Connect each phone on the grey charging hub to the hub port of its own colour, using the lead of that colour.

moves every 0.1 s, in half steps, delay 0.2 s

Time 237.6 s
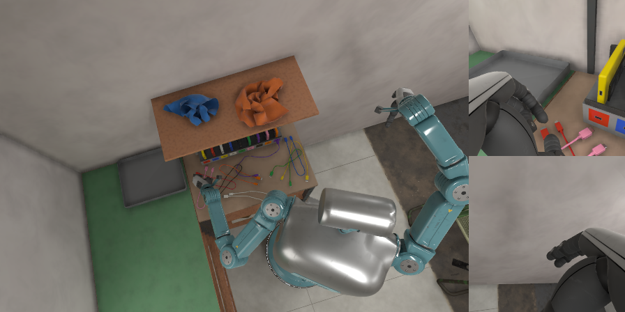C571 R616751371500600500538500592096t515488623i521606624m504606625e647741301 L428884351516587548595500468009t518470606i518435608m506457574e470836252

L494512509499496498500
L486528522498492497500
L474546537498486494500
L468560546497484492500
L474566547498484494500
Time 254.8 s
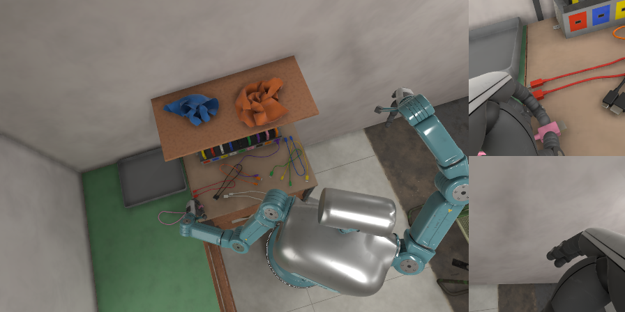C571 R615751371500600500538500592096t515488623i521606624m504606625e647741301 L419914317539591517553493415004t518467606i518441608m506455563e477854270

hold
hold
hold
Lt500497499i500504498
Lt500499499i500502499
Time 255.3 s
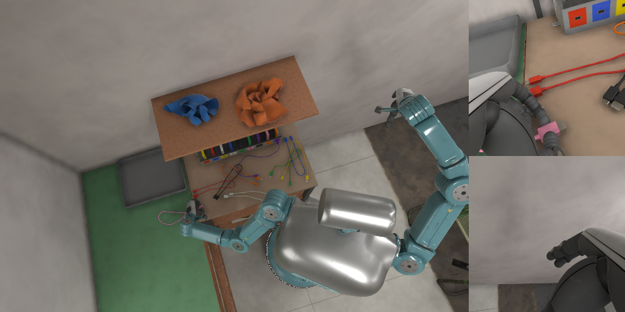C571 R615751371500600500538500592096t515488623i521606624m504606625e647741301 L419916317539591517553493415003t518467606i518441608m506456564e477854271

Lt500501500i501500500
Li500499500
Lt500502501i500498500
Lt500503500i499497500
Lt500504501i500496500
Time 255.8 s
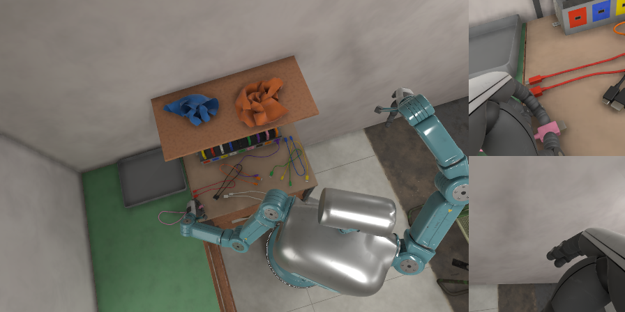C571 R615751371500600500538500592096t515488623i521606624m504606625e647741301 L419916317539591517553493415005t518468606i518440608m506456564e477854271

Lt500503500i500496500m500500502
Lt500501500m500501506
L496494498m500500506
L493484497m500500506
L488472496i500501499m500500505
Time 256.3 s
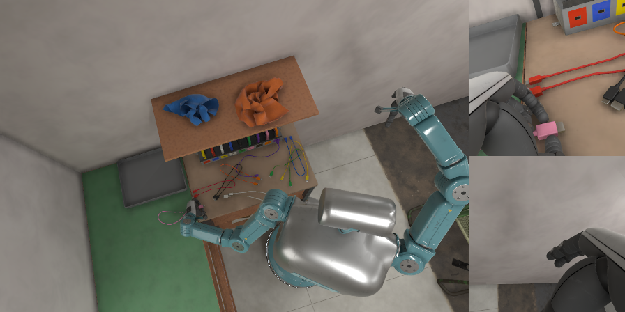C571 R615751371500600500538500592096t515488623i521606624m504606625e647741301 L419916317539591517553493415011t518472607i518435608m506456567e477854271

L486464493
L486466493m500500503
L489472495
L493482497
hold
